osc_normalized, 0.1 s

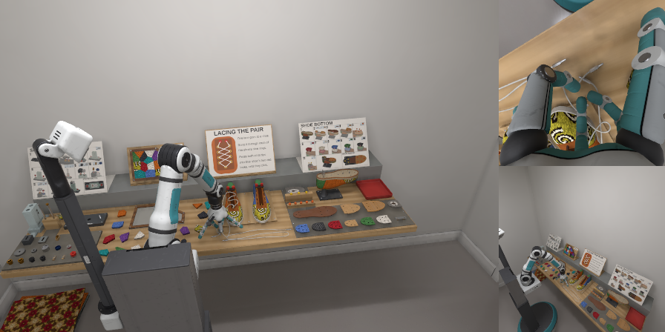R 443 -197 44, 0 0 -100, 98 19 0, 18, tips 0 -17 132, 107 -35 134, 10 14 133, -10 13 132, -109 -36 132. Base. Camera -833 -279 1203, 85 -6 -53, -10 -99 -5

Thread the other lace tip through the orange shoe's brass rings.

[0.000, 0.000, 0.000, 0.000, 0.000, 0.000, 0.74, 0.000, 0.000, 0.000, 0.000, 0.000, 0.000, 0.000, 0.000, 0.000, 0.000, 0.000, 0.000, 0.000, 0.000, 0.000, 0.000, 0.000, 0.000]
